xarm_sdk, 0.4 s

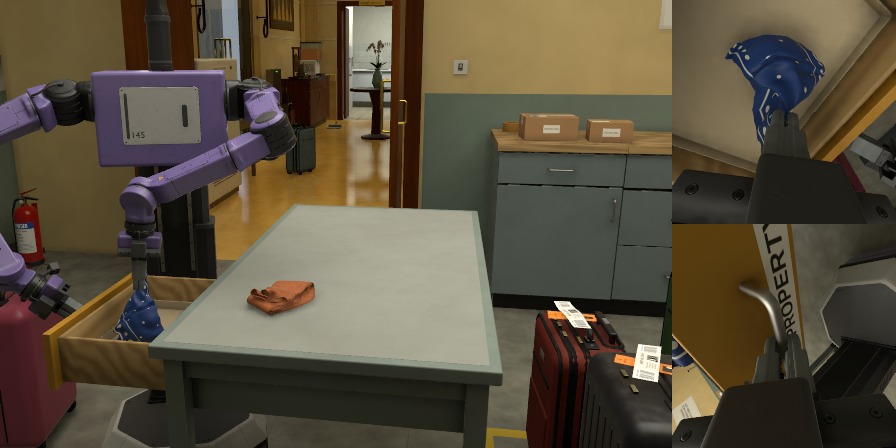R 321 -194 49, -1 77 -63, -20 -62 -76, 10. L 386 -48 155, 0 -10 -100, 6 -99 10, 2. Base. Camera 1878 194 682, -96 15 -26, 15 99 0
right.set_servo_cartesian([320.5, -193.7, 48.8, -129.9, 9.2, -7.2])
right.set_gripper_position(89)
left.set_servo_cartesian([386.3, -47.7, 154.9, 174.3, 0.1, 3.2])
left.set_gripper_position(17)
base.move(0.0, 0.0, 0.0)

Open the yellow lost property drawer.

right.set_servo_cartesian([316.3, -199.5, 42.9, -131.0, 9.7, -7.3])
right.set_gripper_position(1)
left.set_servo_cartesian([400.8, -63.7, 132.5, 175.4, 0.2, 9.0])
left.set_gripper_position(0)
